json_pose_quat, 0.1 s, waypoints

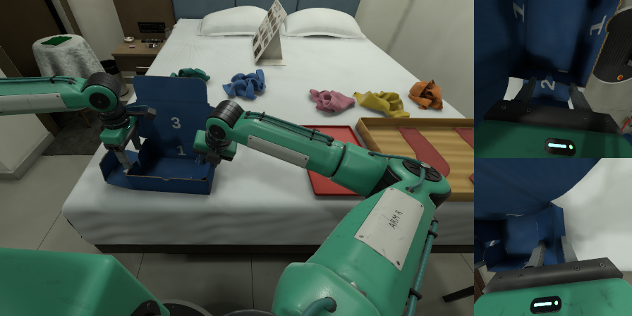R 554 -127 770, 23 30 -93, 4 -95 -30, 34. L 545 97 789, 0 -1 -100, -100 2 0, 69. Base. Camera 99 -236 1262, 70 3 -72, 6 -100 2
{"right": {"position": [0.554, -0.127, 0.770], "rotation": [0.151, -0.981, -0.001, -0.118], "gripper": 0.034}, "left": {"position": [0.545, 0.097, 0.789], "rotation": [0.003, 0.702, -0.713, 0.004], "gripper": 0.069}, "base": [0.000, 0.000, 0.000]}

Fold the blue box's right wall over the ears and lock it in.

{"right": {"position": [0.571, -0.135, 0.741], "rotation": [0.007, -0.978, 0.016, -0.207], "gripper": 0.018}, "left": {"position": [0.544, 0.099, 0.780], "rotation": [0.002, 0.703, -0.711, 0.001]}}
